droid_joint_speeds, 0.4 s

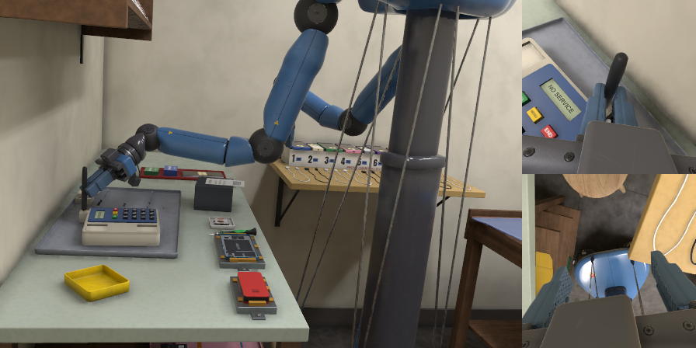R joints -17 28 86 0 -114 17, 567 -66 136, 0 0 -100, 0 -100 0, 94. L joints 54 10 86 -49 -64 63, 271 731 87, -25 80 -54, 95 30 0, 12. Torso joints 751. Base. Camera -1040 1138 441, 80 -57 -21, -56 -82 8

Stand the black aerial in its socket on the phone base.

[0.00, 0.00, 0.00, 0.00, 0.00, 0.00, 0.00, 0.00, 0.00, -0.01, -0.01, 0.01, 0.02, 0.75, 0.000, 0.000, 0.000, 0.000]
